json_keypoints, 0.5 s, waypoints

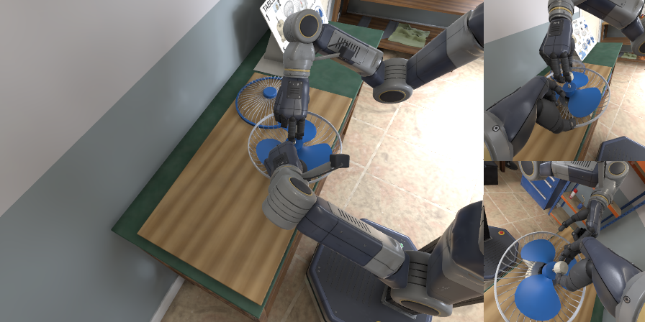R 414 -21 202, 0 0 -100, -28 96 0, 25, tips 15 26 124, 24 65 125, 6 66 125, -10 43 56, -22 41 51. L 367 66 187, -19 -43 -88, -76 63 -14, 35, tips 15 -12 124, 15 -81 126, 6 -43 74, -10 -40 65, -21 -39 59. Base. Camera 270 417 757, 34 -44 -83, -87 -48 -10
{"right": {"points": [414.0, -21.9, 321.6, 420.0, -42.9, 201.5, 407.5, -0.1, 201.7], "thumb": [15.0, 26.1, 123.6], "index": [24.0, 65.1, 125.1], "middle": [6.3, 66.4, 125.1], "ring": [-9.8, 42.8, 55.8], "little": [-21.8, 41.5, 50.8]}, "left": {"points": [390.3, 117.9, 293.0, 346.4, 83.0, 183.4, 388.3, 48.5, 191.3], "thumb": [15.0, -12.2, 124.4], "index": [15.3, -81.1, 125.6], "middle": [6.4, -43.2, 74.0], "ring": [-9.7, -40.4, 65.4], "little": [-21.4, -38.8, 59.0]}, "base": [0.0, 0.0, 0.000]}

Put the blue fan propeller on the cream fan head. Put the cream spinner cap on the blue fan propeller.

{"right": {"points": [414.3, -16.7, 308.4, 419.2, -30.1, 188.3, 408.6, -2.1, 188.5], "thumb": [16.9, 40.6, 120.0], "index": [22.8, 57.6, 123.0], "middle": [6.0, 58.6, 121.9], "ring": [-9.9, 43.0, 55.6], "little": [-21.4, 41.5, 50.7]}, "left": {"points": [383.2, 156.1, 252.0, 330.5, 108.7, 151.4, 372.5, 74.2, 160.8], "thumb": [14.4, -12.1, 124.5], "index": [15.4, -81.6, 125.5], "middle": [6.4, -43.6, 73.4], "ring": [-9.6, -40.4, 66.1], "little": [-21.3, -38.9, 59.3]}, "base": [0.3, -0.2, 0.000]}
